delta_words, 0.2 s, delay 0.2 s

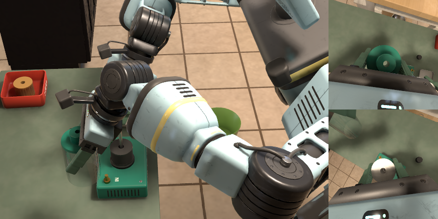R -117 771 842, -40 83 -38, -68 0 73, 53. L -179 733 683, -54 84 -4, -6 1 100, 68. Base. Camera 1786, 0 67 74, 100 0 0

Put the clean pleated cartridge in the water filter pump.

R right 1 down 34 close 5 L right 0 close 6 B500500500
